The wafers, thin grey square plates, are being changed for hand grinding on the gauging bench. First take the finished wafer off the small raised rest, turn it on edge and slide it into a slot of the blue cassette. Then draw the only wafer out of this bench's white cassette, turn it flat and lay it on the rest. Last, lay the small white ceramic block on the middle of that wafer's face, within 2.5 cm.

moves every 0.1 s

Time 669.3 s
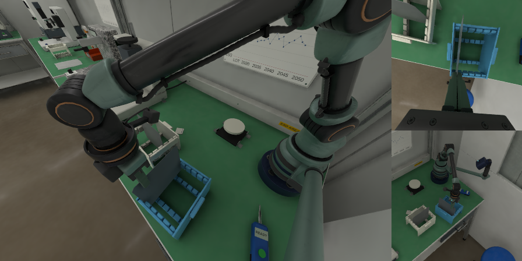C547 R469585283501600500581499441000

R501517501
R500511501
R500506500
R500503500
hold
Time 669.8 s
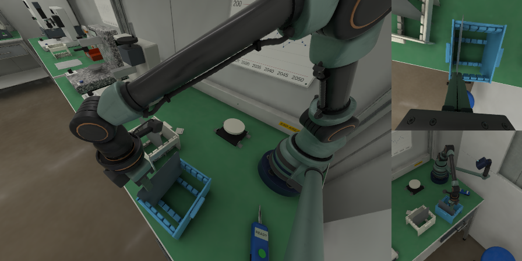C547 R469590283501600500581499441000

hold
R500500500500500500532
hold
hold
hold
R500499500
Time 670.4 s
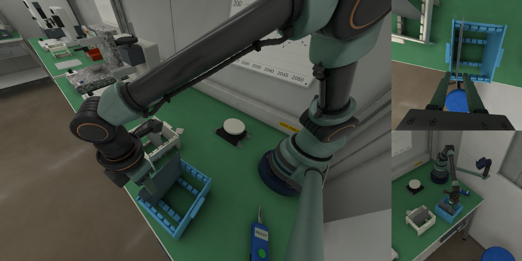C547 R469590283501600500581499441033

R500493500
R500486500
R500476501500499500500
R499469502500498500500
R498472507500493500500
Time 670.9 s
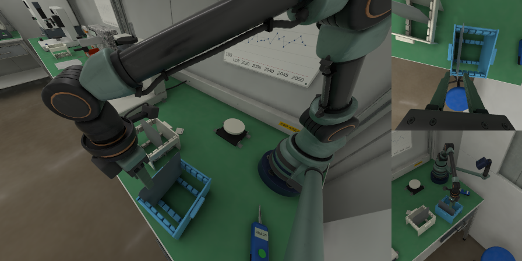C547 R469579283501600500582499443033

R497482513500488500500
R496492518500484500500
R495498521500482500500
R495501522500481500500
R495501522500481500500
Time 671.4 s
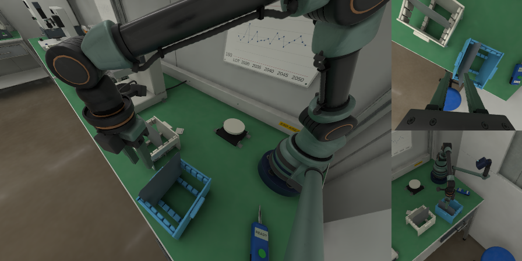C547 R467576292501600500595499468033

R496501522500481500500
R497501522500480500500
R497501523500480500500
R497501523500481500500
R498501523500481500500
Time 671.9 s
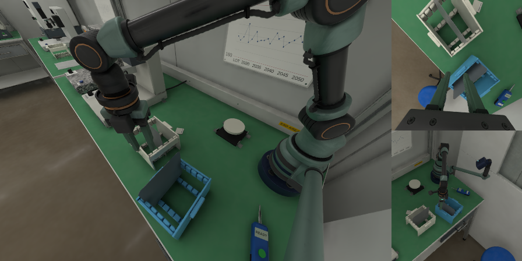C547 R465577306501600500600499506033

R498501522500481501500
R498500522500480501500
R499500523500480500500
R500501523500480500500
R500501522500480500500
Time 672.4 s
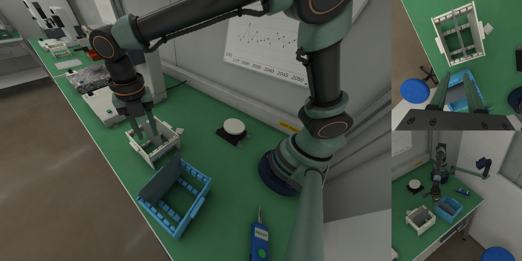C547 R465577316500600500593500538033

R500501523500481500500
R501501523500481500500
R502502521500482500500
R501504518500484500500
R501506514500488500500
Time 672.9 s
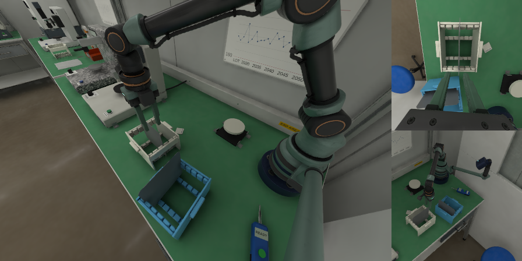C547 R465578328501600500574500568033

R501506510500492501500
R501505505500495501500
R500504502
hold
hold
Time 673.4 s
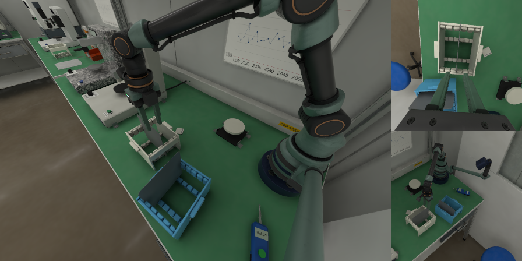C547 R465581330500600500569500572033

hold
R501505500
R501511499500500499500
R502518498
R502523498
R501526499
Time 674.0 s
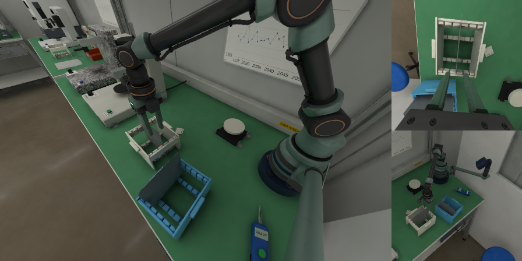C547 R466586330501600500569500572033

R500525500
R499519500
R500512500
R500506500
hold
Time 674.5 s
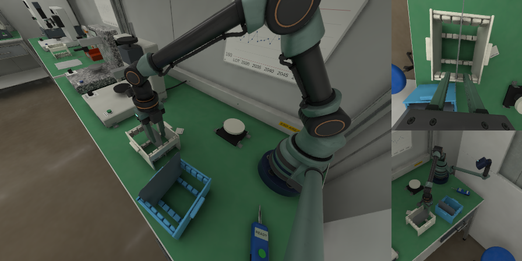C547 R466596330501600500569500572033

hold
R500499500500499500468
hold
R500499500500500500500
R500500500
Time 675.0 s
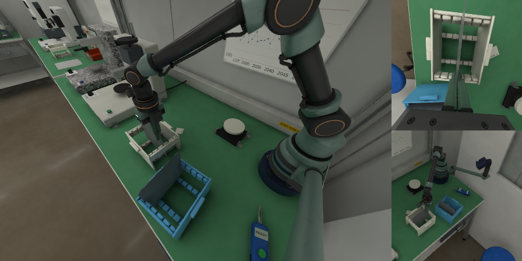C547 R466596330501600500569500572000

hold
hold
R500495500
R500488500
R500478500
R500469500
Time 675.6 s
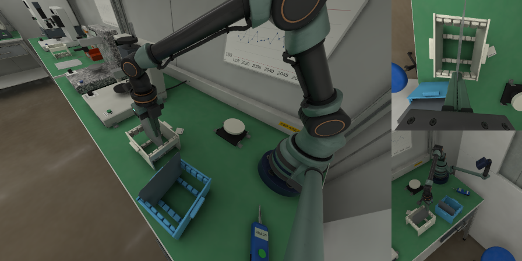C547 R466590330501600500569500572000

R500464500
R501461500
R501462500
R501464500
R504468503500503498500
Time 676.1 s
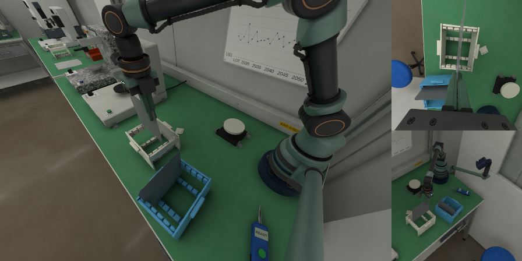C547 R466570330501600500569500572000

R509476507499506495500
R514486512499510492500
R518495515498512490500
R521499517498514489500
R522500516499515489500
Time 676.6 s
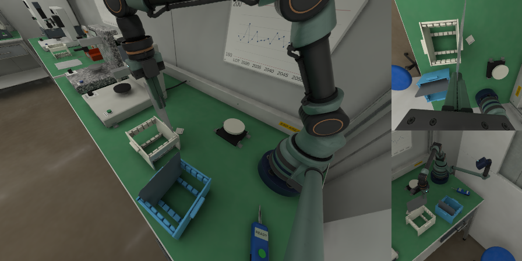C547 R475564337516599496582489556000

R522501515499515488500
R523503514499515488500
R523504514499515488500
R523506513499515488500
R523508512499514488500
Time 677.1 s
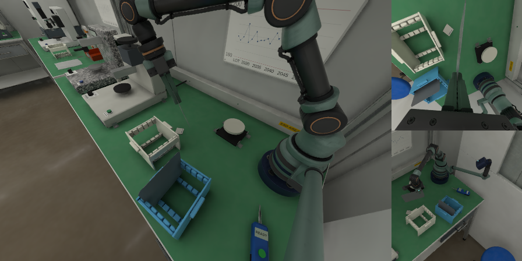C547 R487566345535593487590471533000

R523510511499514488500
R523511510499514487500
R523512509500514487500
R523514509500514487500
R523515508500513487500
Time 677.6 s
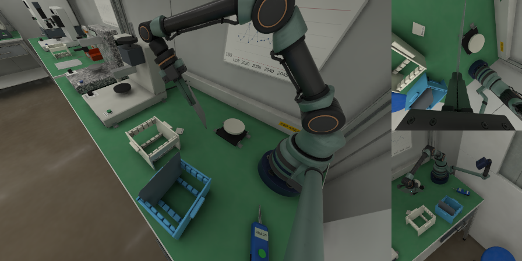C547 R500573351551583475586450510000

R523515507500513487500
R522514506500513487500
R523514506500513486500
R523514506500513486500
R522515505500512486500
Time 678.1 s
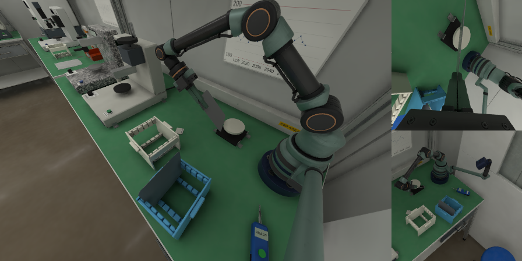C547 R511580354561570463573432493000

R522515504500512486500
R523515503500512486500
R522515503500511486500
R522516502500511486500
R522516501500510486500
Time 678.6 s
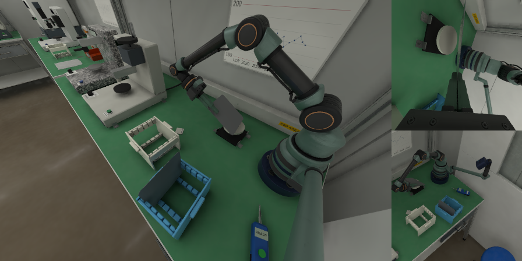C547 R524589356568551448548415479000

R520516501499509485500
R516517500498507486500
R512518500496505487500
R509519499495504489500
R505518499495502490500
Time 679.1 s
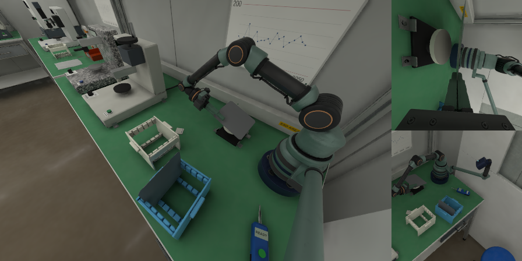C547 R532598356572531437524405481000

R502516499495501492500
R500511500496500495500
R500507500497500498500
hold
hold
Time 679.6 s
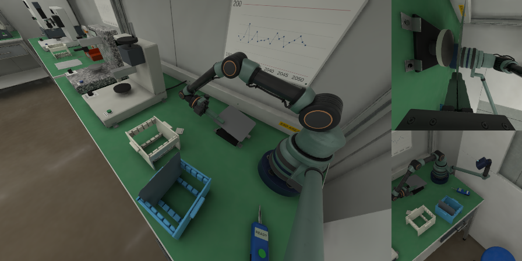C547 R532602356573522436517402486000

hold
R500502500
R501505501500501499500
R501508502
R502509502
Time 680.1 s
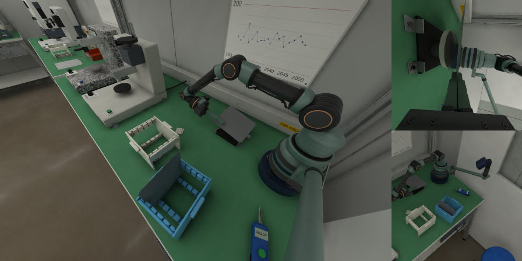C547 R532604356573522435516402486000

R501507501500501500500
R501504501500501500540
R500502501500500500540
R500501500500500500540
R500500500500500500540
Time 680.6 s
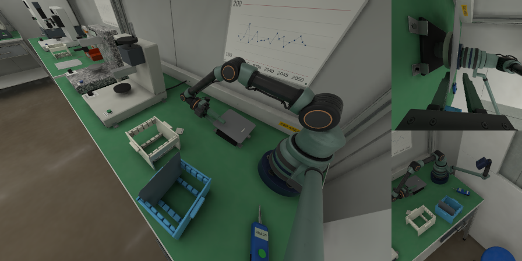C547 R533606357573521435516402486040

R500500500500500500540
R500500500500500500540
hold
hold
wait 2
R496499503501500502500
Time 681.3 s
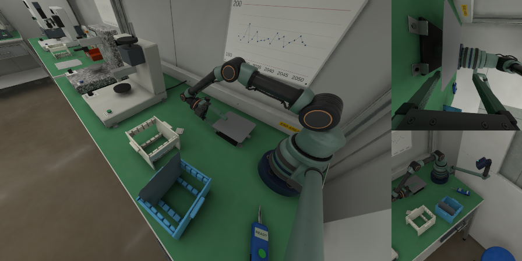C547 R533606357573521435516402486081

R492498508503500504500
R485497514506500507500
R479497518509500510500
R476498518510499512500
R476500515510498513500
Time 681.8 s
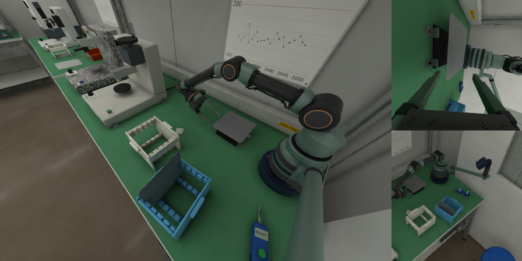C547 R524605364569539439530408475081

R477501510509496515500
R478502506509494516500
R479503503509494516500
R479503502508493516500
R478503502508493516500
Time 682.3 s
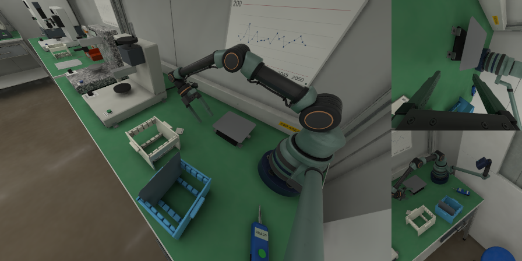C547 R512606367559566453557425465081

R478503502508493516500
R477502502509493516500
R477501501508493516500
R477501501508492516500
R477502500508492517500
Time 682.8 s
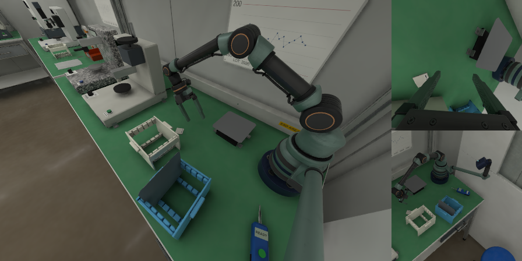C547 R500607367541587472580451465081

R477501500508492516500
R477501499508492516500
R476500499508492516500
R476500498508492516500
R477503499508493514500
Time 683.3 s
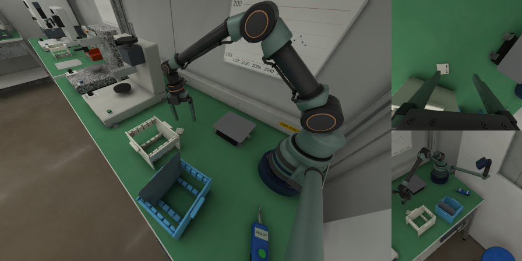C547 R489608367519597488594478472081

R480506498507493513475
R484512498506495510500
R489516499504496507500
R493520499502498504500
R497519499501499502500
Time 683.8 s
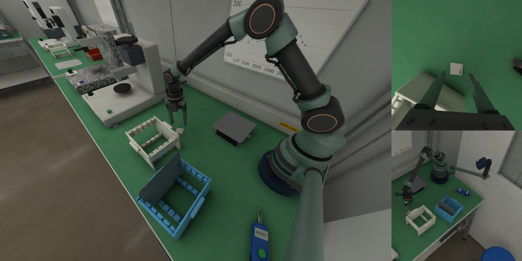C547 R480613366501600499598499481056

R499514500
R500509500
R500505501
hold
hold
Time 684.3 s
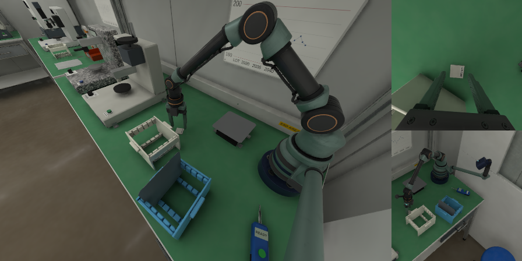C547 R480619366500600500598500481056

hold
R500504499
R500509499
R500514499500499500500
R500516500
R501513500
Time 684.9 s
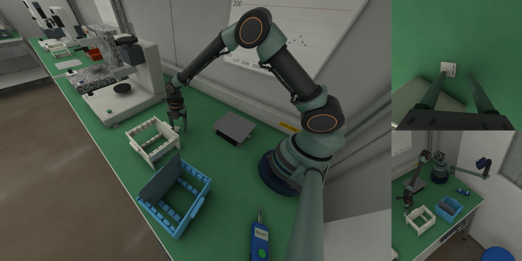C547 R480624366500600500598500482056

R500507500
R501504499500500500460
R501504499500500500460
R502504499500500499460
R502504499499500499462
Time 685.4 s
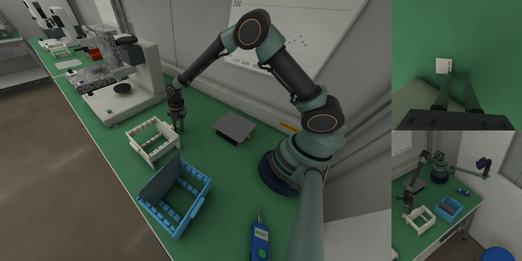C547 R479625366499600501598501482015

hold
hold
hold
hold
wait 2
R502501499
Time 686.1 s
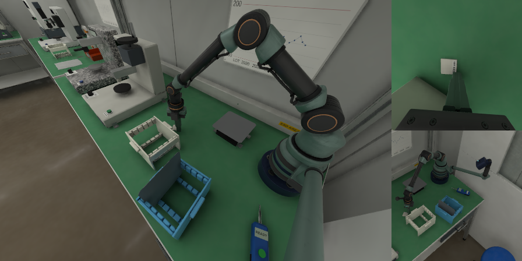C547 R479625366499600500598501482000

R502497499499500499540
R499491503500500499540
R495487507500499500540
R491489511500498500540
R489494513500497500519
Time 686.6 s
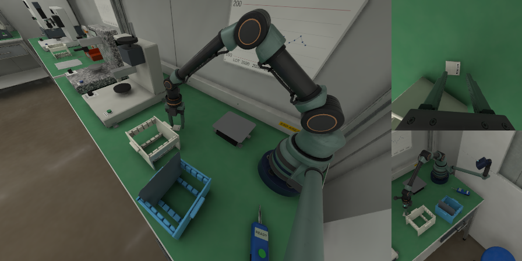C547 R477621369500600500599500484055

R491498511
R494499507500499500500
R497500504500499500500
hold
R500500500
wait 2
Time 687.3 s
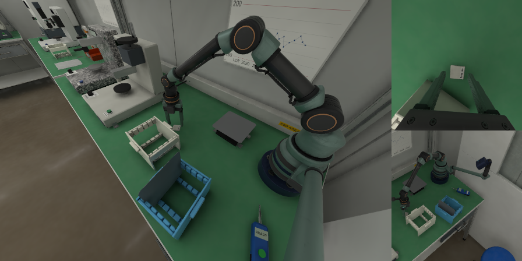C547 R475621372500600500599500486056

R500503500
R501508499
R501511499
R501513499
R500510500500499500500
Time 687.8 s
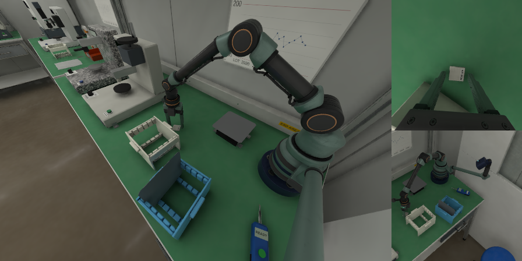C547 R475625371500600500599500486056

R500506500
R500503500
hold
hold
R500500500500500500460
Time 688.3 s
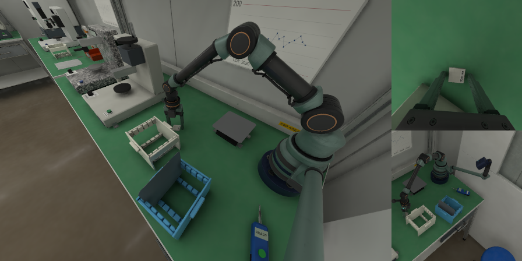C547 R475626371500600500599500487056

R500500500500500500460
R500500500500500500460
R500500500500500500490
R500500500500500500490
R500500500500500500490
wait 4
R500495500
R501488500
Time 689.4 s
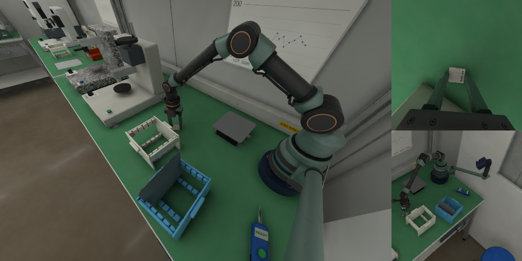C547 R475625371500600500599500487040

R504479501500501500500
R510473502500502500500
R522474504500504500500
R536479506500506500500
R547484506500507500500
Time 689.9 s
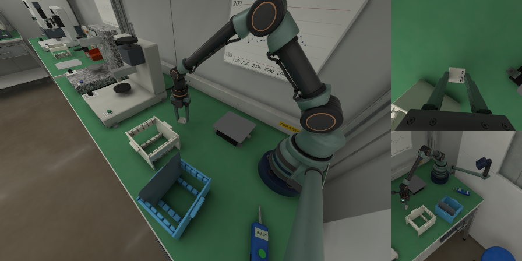C547 R487613373499600500598501480040

R553487504500508499500
R554487501499508499500
R553487499499509499500
R553487497500509499500
R553488494500509499500
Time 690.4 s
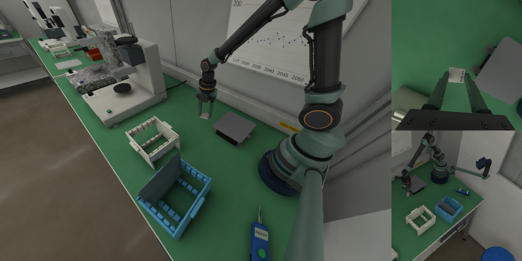C547 R515606373499600501594501465040

R552490490499509499500
R553491487499509499500
R550494485500509500500
R547497483500509500500
R538502484499507499500
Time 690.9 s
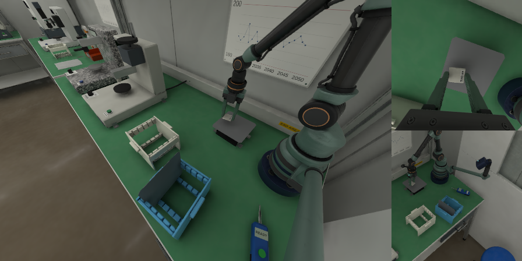C547 R541603365499600501587501450040

R528507487499505499500
R518510491
R509510495500502500500
R503508497
R501505498
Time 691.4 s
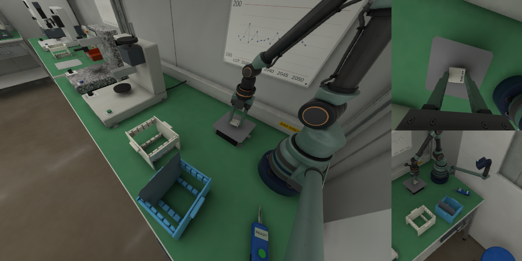C547 R547607362500600500585500447040

R500502500
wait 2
R500500500
hold
R500501500
R499503500
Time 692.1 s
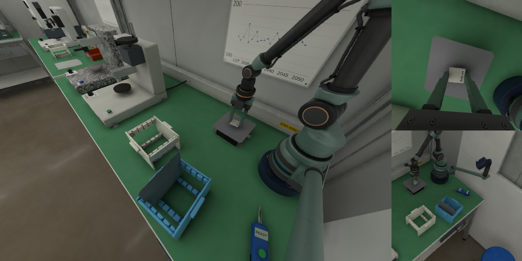C547 R547608362500600500585500447040

R499505500
R499506500
R500506500
R500504500500499500515
hold
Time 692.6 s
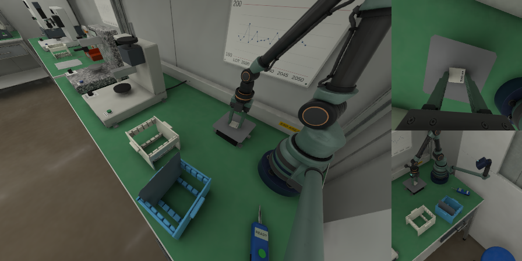C547 R547611362500600500585500448040

R500500500500500500500
hold
hold
hold
R499495501
R498488502501500501500
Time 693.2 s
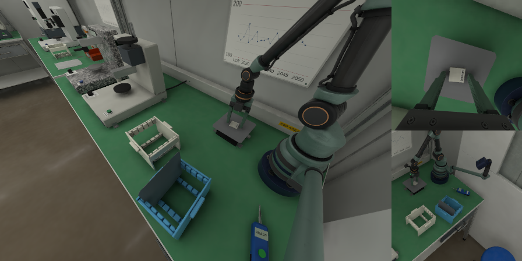C547 R547609362500600500585500447055

R495480507504500503500
R491475512507500505500
R487474518510500507500
R484474522513500509500
R483474524514500511500
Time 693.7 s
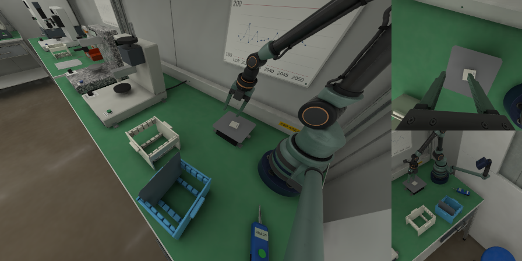C547 R541596370488598517584520449055

R483475523515500511500
R484478521513500510500
R487481517511500508500
R491486513508500506500
R495492508505500503500
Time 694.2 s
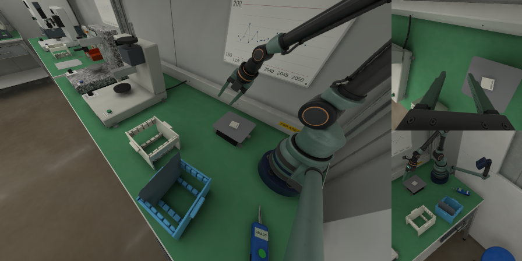C547 R534587380474590536579541455055

R497497504
R499499501501500501500
hold
hold
hold
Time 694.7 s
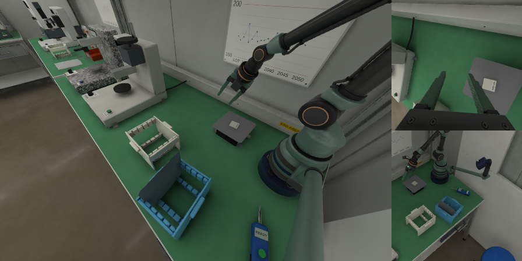C547 R534586380473589537579542456055

hold
hold
hold
hold
hold
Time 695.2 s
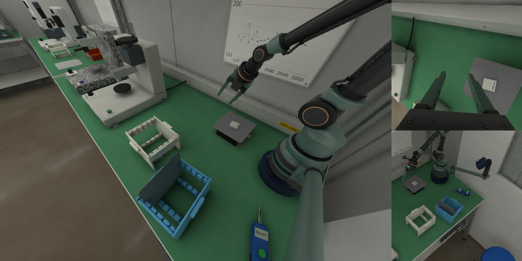C547 R534586380473589537579542456055

done
